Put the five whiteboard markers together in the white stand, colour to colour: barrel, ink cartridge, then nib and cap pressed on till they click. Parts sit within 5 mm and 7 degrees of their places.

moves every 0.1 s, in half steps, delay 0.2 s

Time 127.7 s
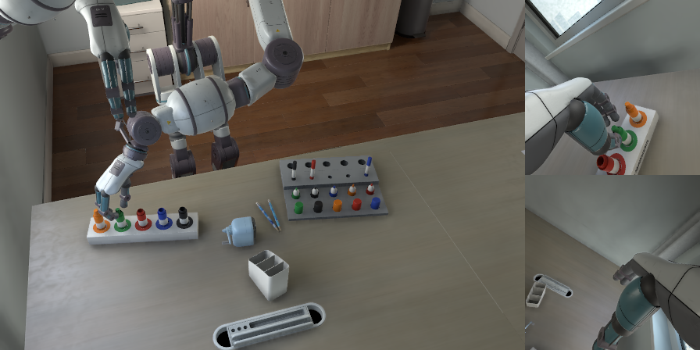C544 R437639456501600500526500403119t521486652i530630654m506630655e338640522 L405761487496600494555507583024t521464653i533420654m509419655e519696570

L594470535e596480524
L609486540e606490539
L612498542
L612502542
L611504543e600490555
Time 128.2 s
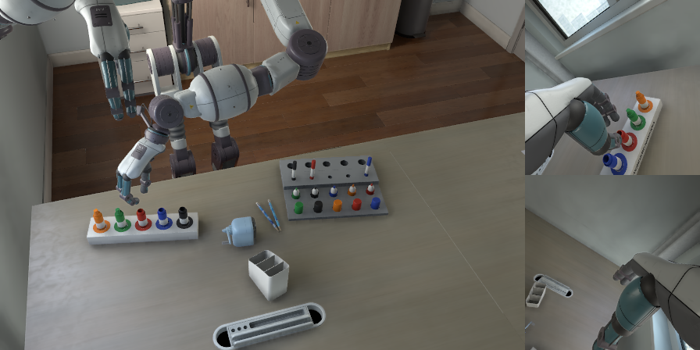C544 R437638456501600500526500403119t521486652i530630654m506630655e338640522 L425754494496600493555508583024t521464653i534420654m509420655e541691577

L611504540e596484557
L611504540e591480560
L612504542
L612504542
L611504540
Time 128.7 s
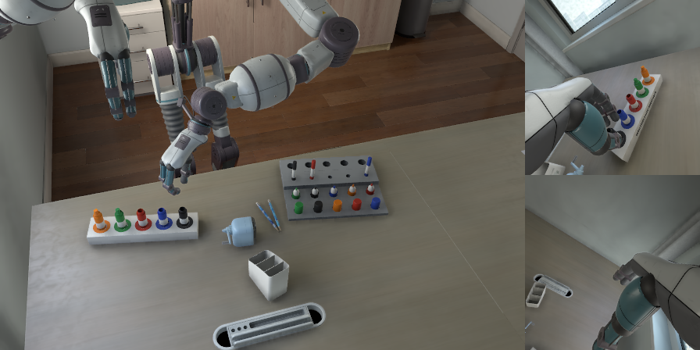C544 R437638456501600500526500403119t521486652i530630654m506630655e338640522 L452754505496600494555508583024t521464653i534420654m509420655e565688592

L611502540e579470571
L611502540
L611502540
L609504540
L609502540e560460578
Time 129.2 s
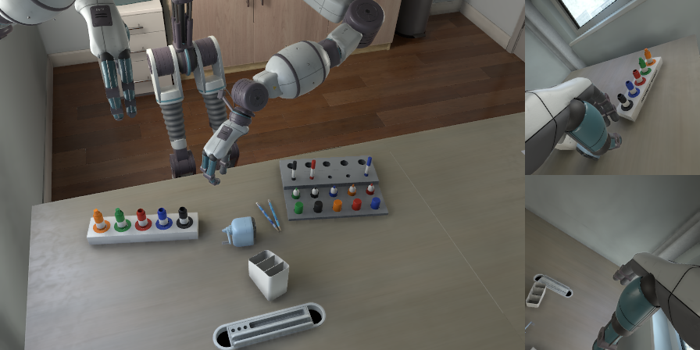C544 R437639456501600500526500403119t521486652i530630654m506630655e338640522 L480755516496600494555507583024t521464653i534420654m509420655e584683612

L611504540
L611500540
L610502541
L609504540
L610502538e537456576
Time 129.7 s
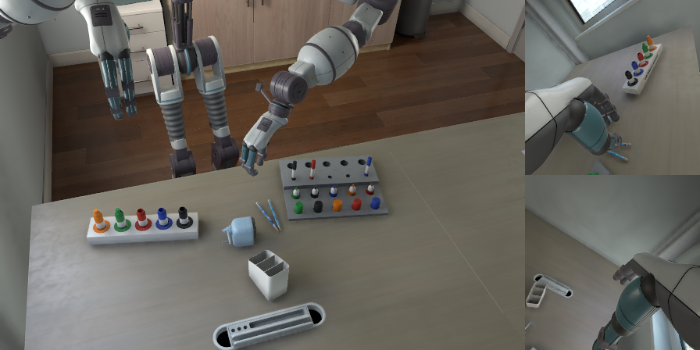C544 R437639456501600500526500403119t521486652i530630654m506630655e338640522 L508755526496600494555507583024t521464653i534420654m509420655e598674633

L610502538e532456575
L611502540e527460575
L609506540e520468572
L605510537
L586514530
